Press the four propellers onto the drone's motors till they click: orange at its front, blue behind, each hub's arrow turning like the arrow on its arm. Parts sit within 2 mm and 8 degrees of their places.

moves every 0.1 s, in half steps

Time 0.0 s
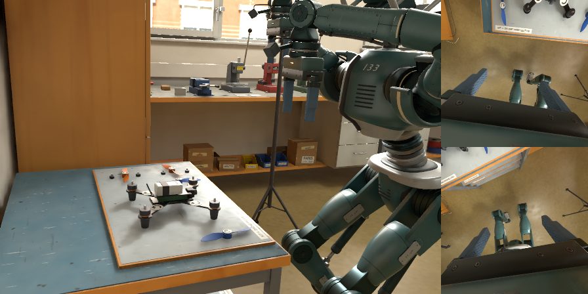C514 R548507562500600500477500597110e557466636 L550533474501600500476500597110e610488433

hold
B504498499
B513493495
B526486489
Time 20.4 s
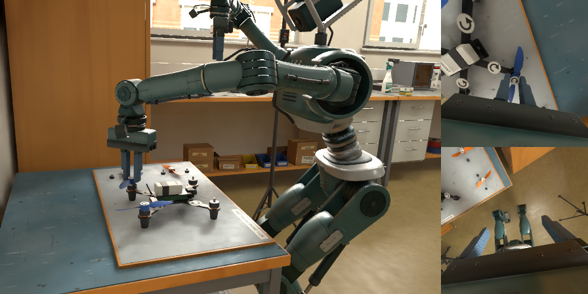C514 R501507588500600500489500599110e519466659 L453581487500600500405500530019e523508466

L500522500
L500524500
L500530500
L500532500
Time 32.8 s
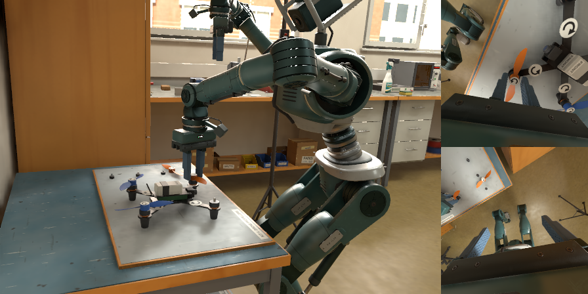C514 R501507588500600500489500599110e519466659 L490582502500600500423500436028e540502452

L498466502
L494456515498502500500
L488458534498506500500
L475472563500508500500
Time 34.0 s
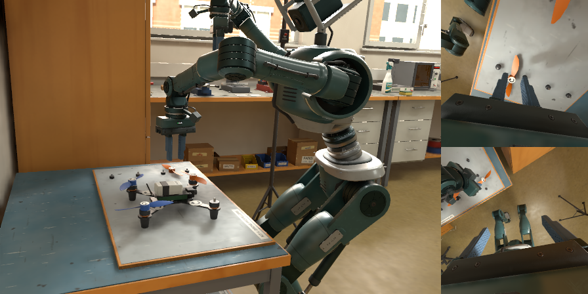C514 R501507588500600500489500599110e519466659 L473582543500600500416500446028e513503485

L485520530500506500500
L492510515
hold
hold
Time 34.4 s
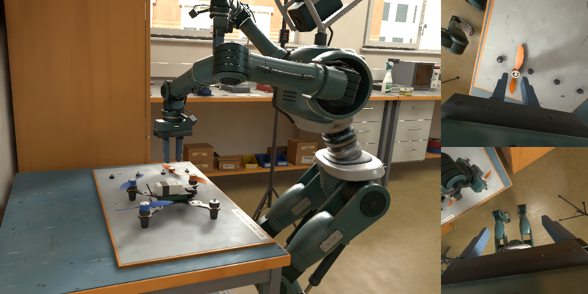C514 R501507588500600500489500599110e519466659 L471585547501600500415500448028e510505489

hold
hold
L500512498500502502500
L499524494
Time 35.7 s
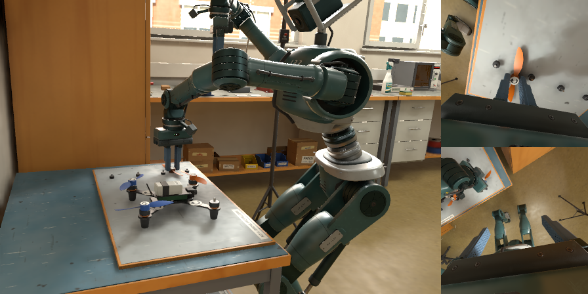C514 R501507588500600500489500599110e519466659 L471591546500600500414500449019e510508489

hold
hold
L500484500
L500464500e504472500
L500434496e509460493
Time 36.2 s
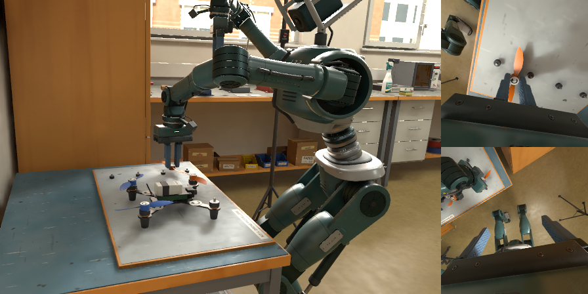C514 R501507588500600500489500599110e519466659 L471589546499600500414500449019e510506489

L505418489e514456484
L513426472
L521448451
L530472426500500498500
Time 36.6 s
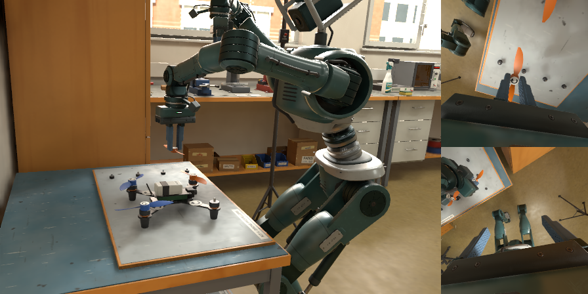C514 R501507588500600500489500599110e519466659 L473573540499600500414499449019e515498482

L538490407
L541498399
L541500399
L541500399e570500426
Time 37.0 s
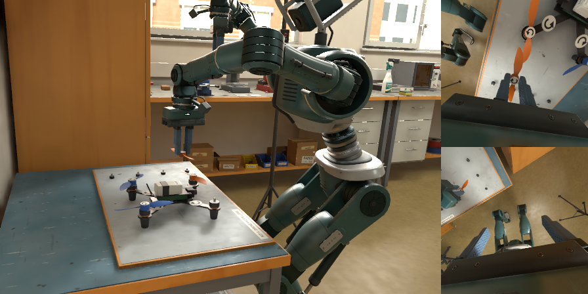C514 R501507588500600499489500599110e519466660 L482571520500600500414500449019e528497464

L541500399e577504429
L543500399e580512435
L543502397e586516438
L541500399
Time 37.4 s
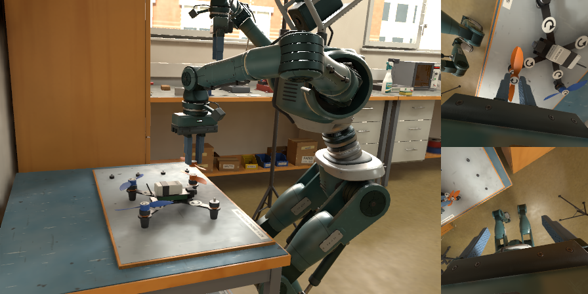C514 R501507588500600499489500599110e519466660 L491571498500600501414500449019e545500449

L543500399
L543500397498500500500
L542502401
L537506412
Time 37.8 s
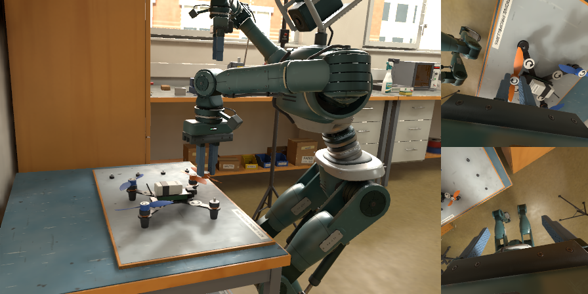C514 R501507588500600499489500599110e519466659 L500571477499600501414500449019e565507440

L530514426
L521522449
L513526470
L505518487
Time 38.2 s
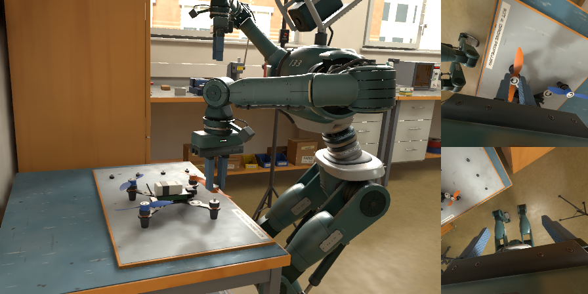C514 R501507588500600500489500599110e519466659 L505576465500600500414500449019e574512438

L500508496
hold
hold
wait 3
L500498502
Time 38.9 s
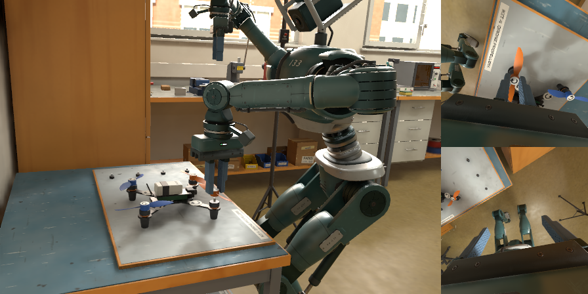C514 R501507588500600500489500599110e519466659 L505577464500600500414500449019e574512438

hold
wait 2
L500502502
L500506504
L500506502
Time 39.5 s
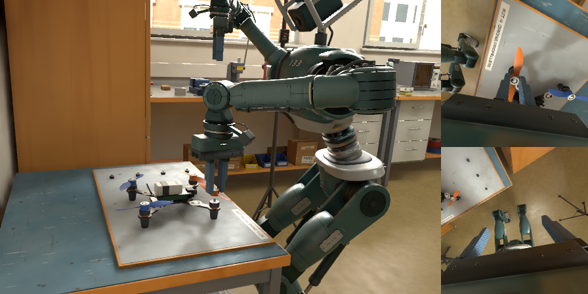C514 R501507588500600500489500599110e519466659 L505577465500600500414500449019e574512438

L500504500
L500502500
hold
hold
L500502500
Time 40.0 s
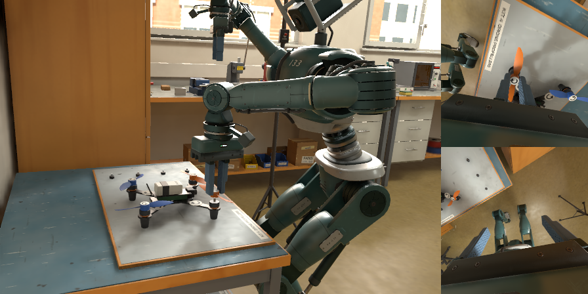C514 R501507588500600500489500599110e519466659 L505578465500600500414500449019e574512438

hold
L500504498
L500508500
L500510500
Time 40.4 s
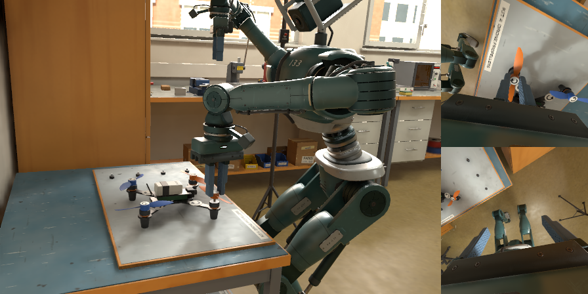C514 R501507588500600500489500599110e519466659 L505578465500600500414500449019e574512438

L500510500
L500516500
L500522500
L500524500
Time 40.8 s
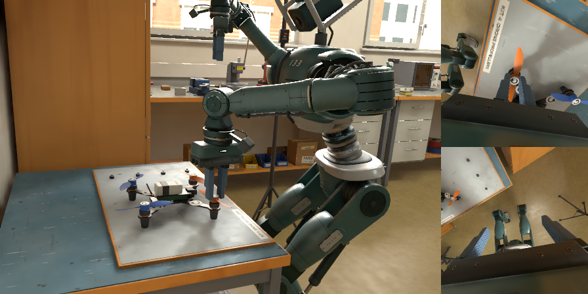C514 R502507588500600499489500599110e519466659 L505581465500600500414500449019e574512438

L500530500
L500532500
L500534500
hold
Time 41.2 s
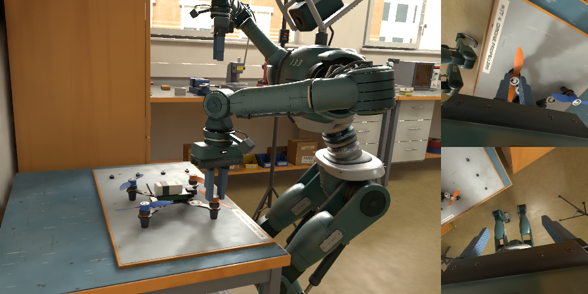C514 R502507588499600499489501599110e519466659 L505581465499600500414499449020e573512438

L500528500
L500512500
L500498500
L500494500
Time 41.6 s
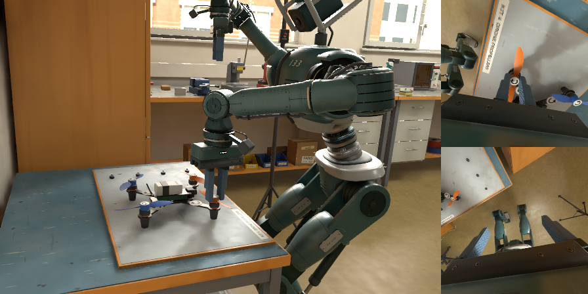C514 R501507588500600500489500599110e519467660 L505582465500600500414500449019e574513438

L500492500
hold
hold
hold
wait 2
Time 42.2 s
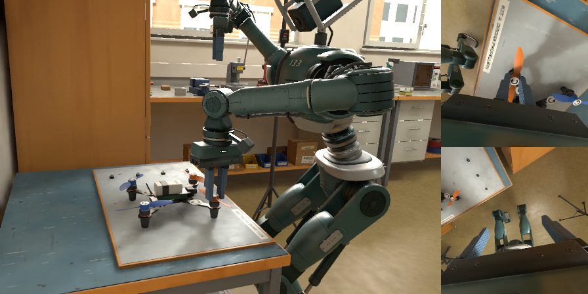C514 R501507588500600500489500599110e519466659 L505581465500600500414500449019e574513438

L500502500
L500506500500500500510
L500504500500500500509
hold
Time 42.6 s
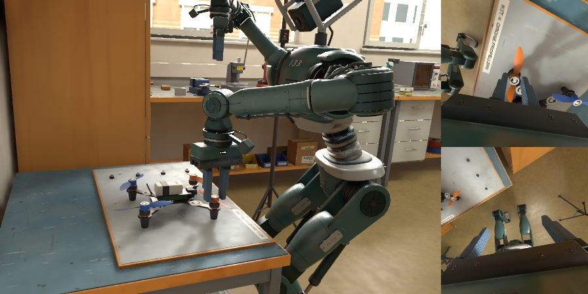C514 R501507588500600500489500599110e519466659 L505581465500600500414500449028e574513438

hold
hold
L500488500
L502472500500500500540
L502444500500500500540
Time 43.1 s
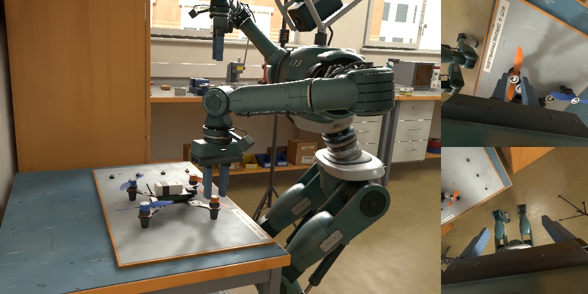C514 R501507588500600500489500599110e519466659 L505580465500600500414500449028e574512438

L506422501500500500540
L514412502500500500540
L526412503500500500540
L535420504500500498540
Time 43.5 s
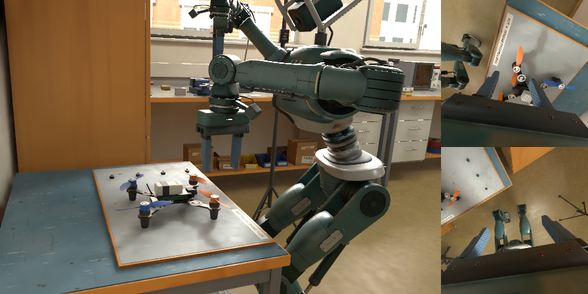C514 R501507588500600500489500599110e519466659 L508561465499600500414499449067e578511437

L539434504500500498540
L532452503500500500534
L522470502
L510486503500500498500
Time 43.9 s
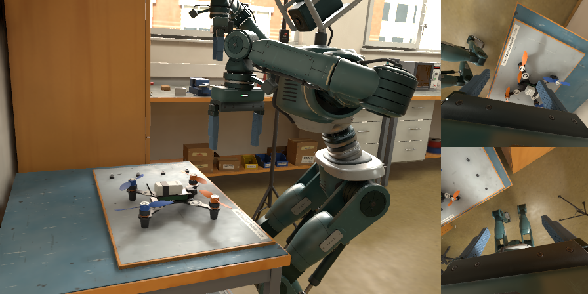C514 R501507588500600500489500599110e519466659 L515550466499600500414499449103e582512437

L502496502
hold
hold
hold
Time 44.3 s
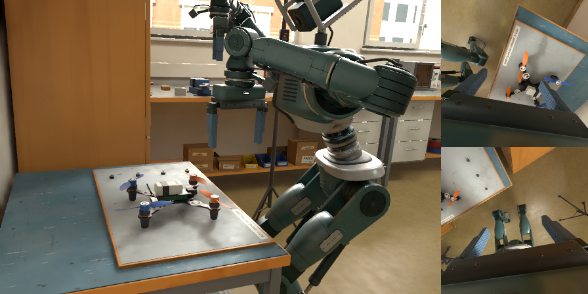C514 R501507588500600500489500599110e519466659 L515549466500600500414500449110e582512437

hold
hold
hold
hold
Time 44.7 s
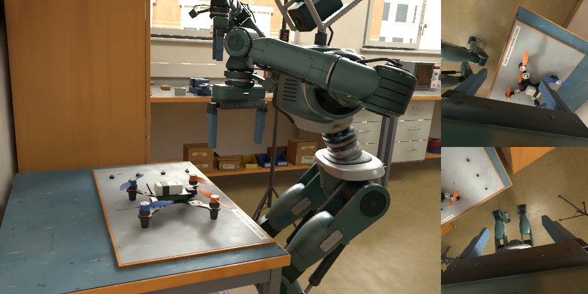C514 R501507588500600500489500599110e519466659 L515549466500600500414500449110e582512437

hold
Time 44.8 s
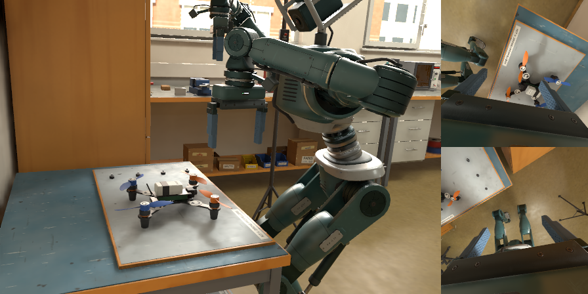C514 R501507588500600500489500599110e519466659 L515549466500600500414500449110e582512437

hold
hold
hold
hold
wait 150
done
